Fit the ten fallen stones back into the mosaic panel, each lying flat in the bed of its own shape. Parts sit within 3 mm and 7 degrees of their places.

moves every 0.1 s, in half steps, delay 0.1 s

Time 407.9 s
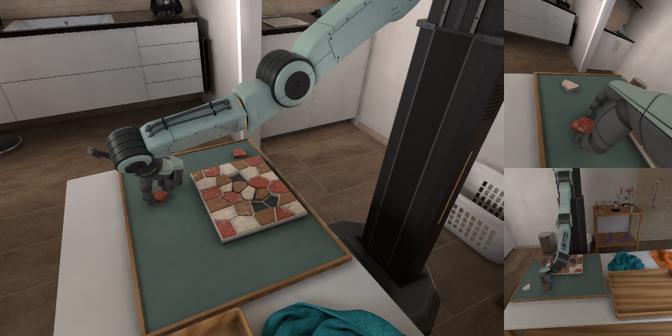C534 R438629412480598509536499593024t520526648i520586649m508553589r487549579e518553411

R502502501t500498500i500502500m500500501r500500501
hold
Rt500498500
Rt499498501
Rt499500501
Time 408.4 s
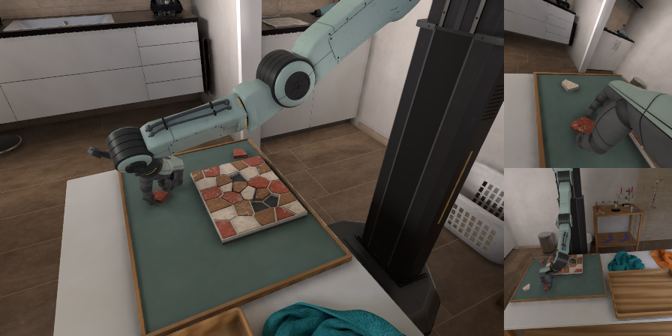C534 R438629412480598509536499593025t520526649i520588650m508553590r487548580e518553411

Rt500504500i500497500
Rt500505500
Ri500497501
Rt500505500i500497501
Rt499505500i500496500
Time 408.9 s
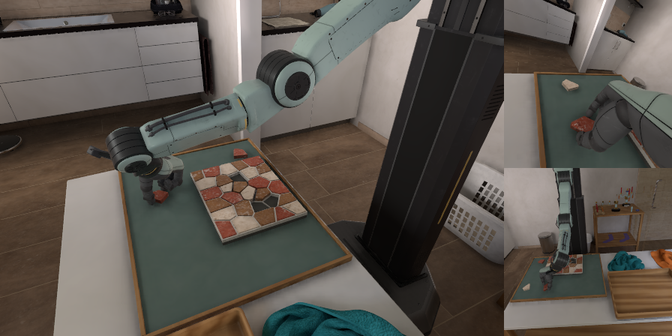C534 R438629411480598509536499593021t520528649i520585650m508553590r487548580e518553411

Rt499506500i500493500
Rt499506500i500493500
Rt499505499i500497499
Rt500511497i501492497m500500498r500500497
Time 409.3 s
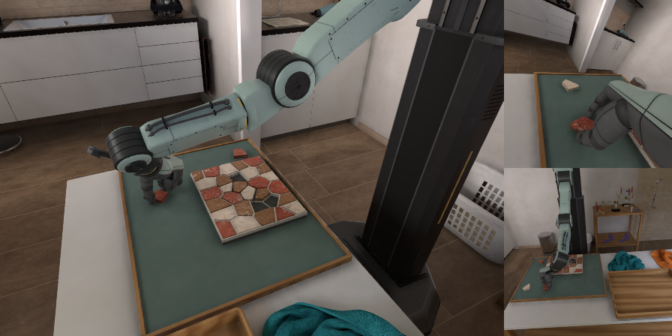C534 R438629411480598509536499593018t520530650i520581651m508553590r487548580e518553411

Rt501517495i502487496m500499496r500500496
Rt501518495i502485496
R501500503m500500496r500500496
R501486503m500500496
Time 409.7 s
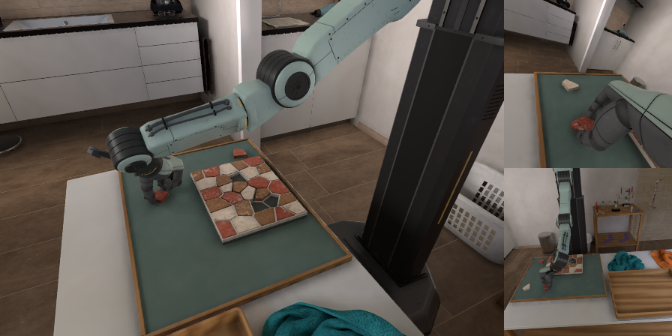C534 R438629411480598509536499593016t520531649i520580650m508552586r487548576e518553411

R502474501502498501500t501514497i502487497m500500496r500500497
R506476502500490500500t500509498i501492498m500500496r500501497
R514486503501482498500m500500496r500501497
R517492507502478501500t501510498i501491498m500500496r500501497
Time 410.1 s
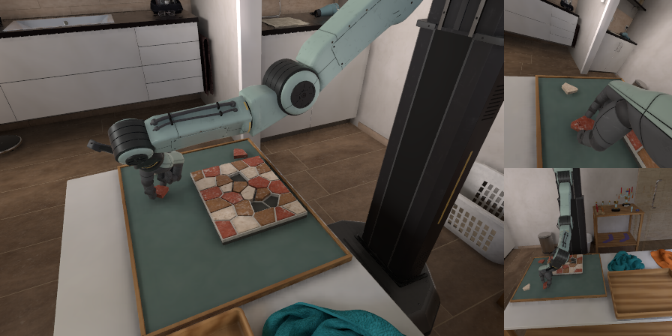C534 R438625412480598508532499595016t520531649i520581650m508552581r487549572e521558412

R517494507500476500500t501512498i501489498m500501497r500501497
R520494508500474500500t502513497i502487497m500501498
R524494510502468501500t501515496i502485496m500502498r500501498
R529496510502462501500t502516496i503484496m500501499r500502499
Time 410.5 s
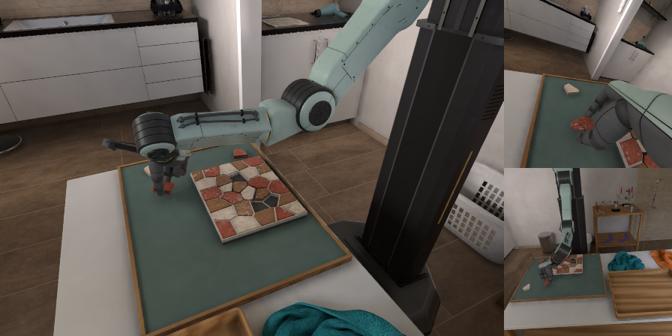C534 R443623413479598504511499599016t520532649i520581650m508553577r487550568e532570417

R529496510500460500500
R531496513500456500500i502484496
R535496514500450500500
R539496516500446500500
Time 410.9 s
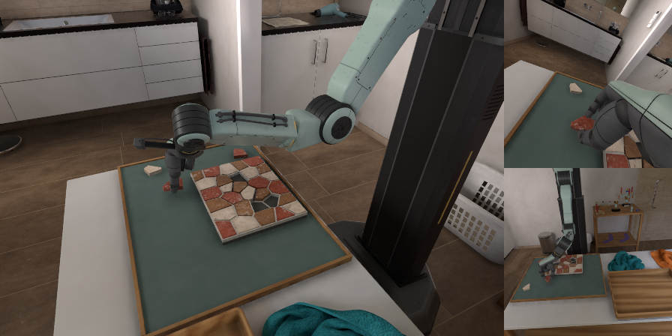C534 R450622416479598496477499597016t520532649i520581650m508554576r486552567e547583424

R545494516500438500500
R547494517499432502500
R547494517499432502500
R547496517500432500500
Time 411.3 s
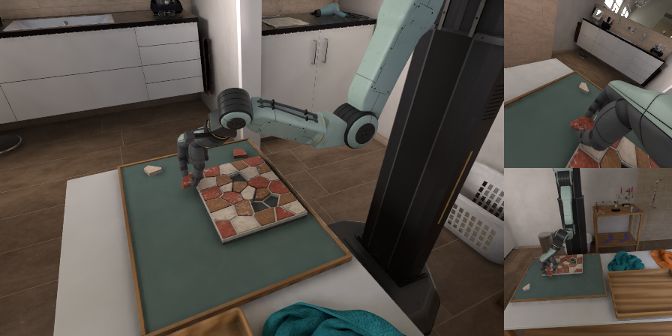C534 R460621419483598487434499575016t520532649i520581650m508554576r486552567e567593435

R545498516500434500500
R543498516500438500500
R540498514500442500500
R540500514500442500500
